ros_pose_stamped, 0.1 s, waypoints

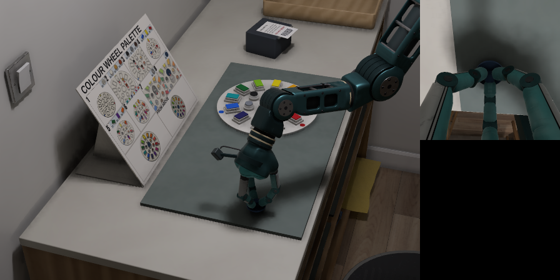R 440 372 42, 0 0 -100, -42 -91 0, 10, tips 0 -13 152, 11 6 152, -12 7 152. Base. Camera 104 1583 1121, 28 -76 -58, -94 -33 -3
pose: {position: {x: 0.4405, y: 0.3724, z: 0.0423}, orientation: {x: -0.977, y: 0.213, z: 0.002, w: 0.001}}
gripper: {position: 0.0101}
thumb: {thumb_x: 0.0000, thumb_y: -0.0134, thumb_z: 0.1520}
index: {index_x: 0.0108, index_y: 0.0063, index_z: 0.1519}
middle: {middle_x: -0.0122, middle_y: 0.0071, middle_z: 0.1520}
base: {forward: 0.0000, left: 0.0000, turn_left: 0.000}

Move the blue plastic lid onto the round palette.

pose: {position: {x: 0.4507, y: 0.3283, z: 0.0683}, orientation: {x: -0.977, y: 0.214, z: 0.002, w: -0.003}}
gripper: {position: 0.0000}
thumb: {thumb_x: 0.0000, thumb_y: -0.0019, thumb_z: 0.1462}
index: {index_x: -0.0050, index_y: -0.0030, index_z: 0.1422}
middle: {middle_x: 0.0036, middle_y: -0.0023, middle_z: 0.1423}
base: {forward: 0.0010, left: 0.0000, turn_left: 0.000}
